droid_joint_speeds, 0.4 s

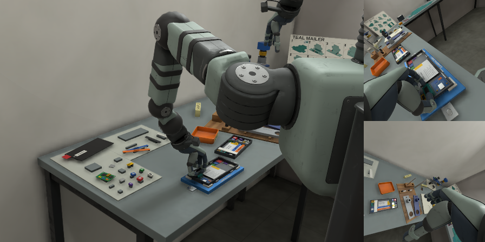R joints 142 -3 57 75 61 -23 -11, 562 12 403, 0 0 -100, 100 0 0, 81, tips 13 -10 103, 18 89 104, 3 90 105, -11 90 102. L joints 111 23 -7 99 -31 -11 -55, 431 231 22, -31 -11 -94, -71 68 16, 12, tips 15 -21 91, 15 -55 92, 5 -37 56, -8 -35 50. Torso joints 821. Base. Camera -569 402 618, 92 -10 -38, -9 -99 5

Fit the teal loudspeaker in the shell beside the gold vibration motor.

[0.00, 0.00, 0.00, 0.00, 0.00, 0.00, 0.00, 0.00, 0.000, 0.000, 0.000, 0.000, 0.000, 0.000, 0.000, 0.000, 0.000, 0.000, 0.000, 0.000, 0.00, 0.00, 0.00, 0.00, 0.00, 0.00, 0.00, 0.83, 0.001, 0.010, 0.004, 0.000, -0.014, 0.004, 0.000, 0.000, 0.000, 0.000, 0.000, 0.000, 0.000, 0.000, 0.000, 0.000]
